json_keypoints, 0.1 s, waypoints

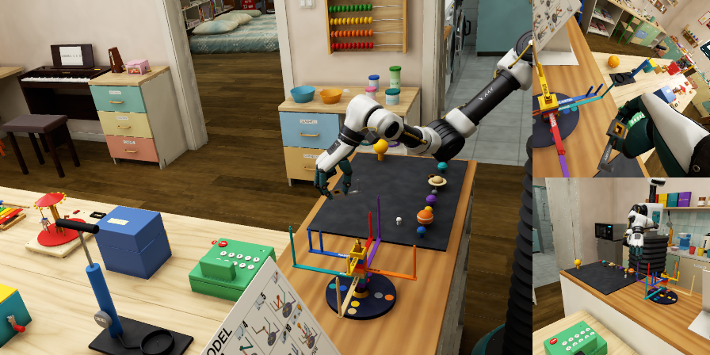R 544 -465 230, -4 4 -100, 82 -56 -6, 27, tips 15 24 124, 23 66 125, 6 66 126, -10 42 56, -22 42 51. Base. Camera 1418 274 894, -58 -67 -46, -70 70 -13
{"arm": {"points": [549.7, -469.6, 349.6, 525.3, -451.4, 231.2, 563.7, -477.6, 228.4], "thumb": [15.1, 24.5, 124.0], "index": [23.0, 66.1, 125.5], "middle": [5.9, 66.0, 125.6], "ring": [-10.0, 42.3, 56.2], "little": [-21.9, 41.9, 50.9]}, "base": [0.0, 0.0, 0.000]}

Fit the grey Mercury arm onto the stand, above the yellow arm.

{"arm": {"points": [596.3, -399.3, 368.5, 581.7, -379.0, 250.0, 600.8, -405.8, 247.6], "thumb": [17.4, 47.2, 118.1], "index": [21.7, 54.4, 122.2], "middle": [5.5, 54.4, 121.3], "ring": [-9.5, 41.0, 57.3], "little": [-21.6, 42.0, 51.1]}, "base": [0.3, -0.2, 0.002]}
